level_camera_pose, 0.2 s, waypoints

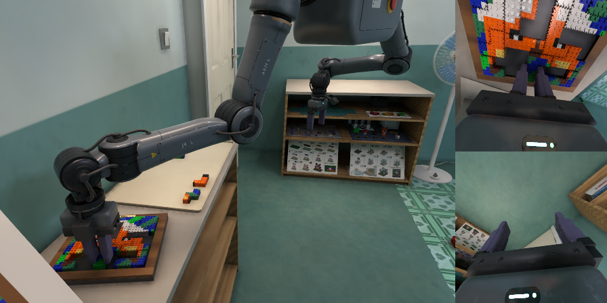R 419 451 1326, 0 100 0, -72 0 -69, 94. L -282 444 468, 0 100 0, 100 0 5, 19. Base. Camera 481, -1 40 91, 100 2 0
R605613581500600500428500431094 L429611367500600500600500505019 B500500500

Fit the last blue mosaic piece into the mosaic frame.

L429612367500600500600500505009
